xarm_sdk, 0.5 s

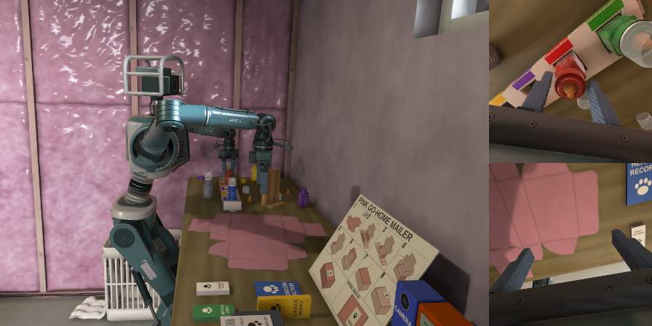R 434 -416 1081, 0 0 -100, 0 -100 0, 110. L 347 412 934, 0 0 -100, 75 66 0, 50. Base. Camera 283 -1680 1424, 7 98 -21, 100 -6 4
right.set_servo_cartesian([433.7, -415.5, 1081.4, -180.0, 0.0, 0.0])
right.set_gripper_position(850)
left.set_servo_cartesian([346.9, 412.2, 933.6, 179.8, 0.2, 131.7])
left.set_gripper_position(387)
base.move(0.0, 0.0, 0.0)

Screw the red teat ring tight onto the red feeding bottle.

right.set_servo_cartesian([433.7, -415.5, 1081.1, -180.0, 0.0, 0.0])
left.set_servo_cartesian([347.1, 412.1, 933.3, 180.0, 0.2, 142.5])
left.set_gripper_position(226)
